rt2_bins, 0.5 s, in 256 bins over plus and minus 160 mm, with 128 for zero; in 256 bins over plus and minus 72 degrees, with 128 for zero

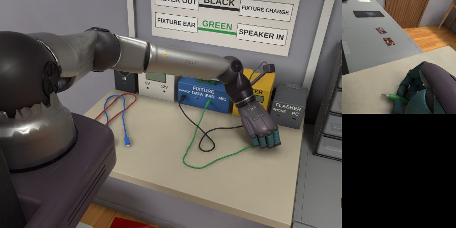R 532 -372 -4, 22 -30 -93, -81 -59 0, 2, tips 18 32 106, 19 53 107, 6 44 74, -10 40 66, -22 39 60. Base. Camera -256 -306 579, 80 23 -55, 28 -96 1

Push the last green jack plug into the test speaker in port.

0 128 128 138 128 128 128 255 128 131 127 129 124 126 128 128 125 128 128 125 129 128 125 128 128 128
